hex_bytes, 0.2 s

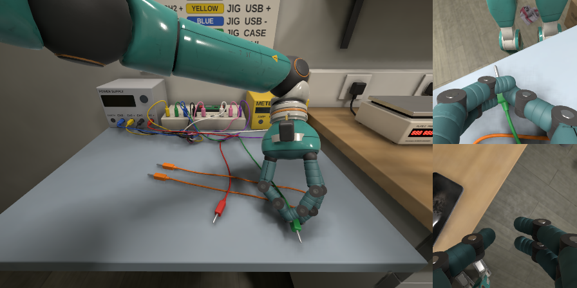R 523 33 53, 34 94 0, 56 -20 -80, 19, tips 0 -19 146, 12 18 147, -12 17 147. L 118 233 175, -4 75 -66, -89 28 37, 0, tips 0 6 143, 12 2 142, -12 -13 147. Base. Head 24 31. Camera 264, 0 52 86, 100 0 0

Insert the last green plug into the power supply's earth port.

800800800800800800D8880080080080080080080080080085E7D678B800800800FFF80086F84D8007A683A8007A783A800800800800800
